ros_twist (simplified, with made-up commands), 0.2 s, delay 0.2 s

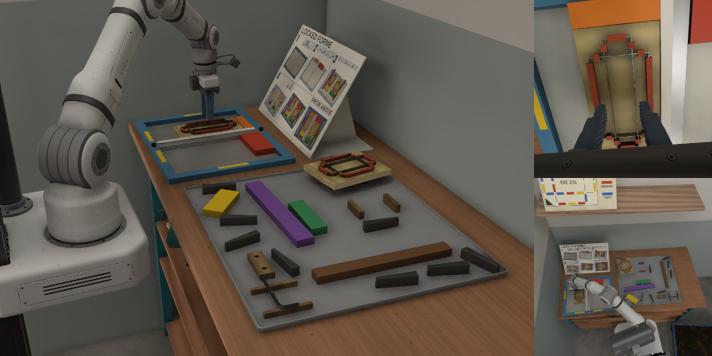R 482 485 63, 0 0 -100, -3 -100 0, 38. Base. Camera -35 -1199 692, 35 83 -43, 92 -39 -1

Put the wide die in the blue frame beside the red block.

twist: {linear: {x: 0.039, y: -0.081, z: 0.074}, angular: {x: 0.00, y: 0.00, z: 0.09}}
gripper: {position: 0.060}
cmd_vel: {linear: {x: 0.000, y: 0.000}, angular: {z: 0.00}}
